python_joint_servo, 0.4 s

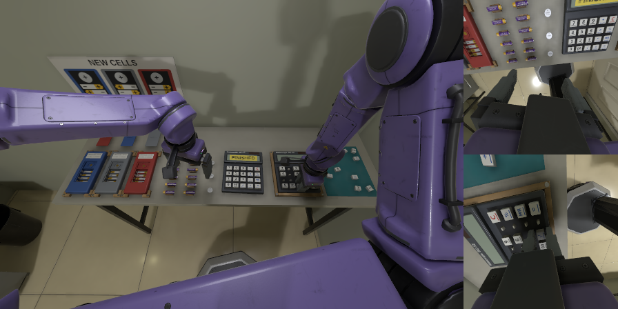R joints 141 -1 -14 133 49 -15 52, 346 -318 37, 0 0 -100, -98 22 0, 23. L joints 125 24 61 113 93 80 -157, 408 44 182, 0 0 -100, -50 -87 0, 94. Torso joints 747. Base. Camera 120 -14 649, 55 -12 -83, -21 -98 0
right.servo_j([2.457, -0.009, -0.245, 2.313, 0.848, -0.261, 0.900])
right.gripper.move(0.023)
left.servo_j([2.176, 0.425, 1.067, 1.974, 1.626, 1.396, -2.748])
left.gripper.move(0.094)
torso.move(0.747)
base.move(0.000, 0.000, 0.000)

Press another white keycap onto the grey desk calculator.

right.servo_j([2.469, -0.018, -0.248, 2.319, 0.849, -0.271, 0.907])
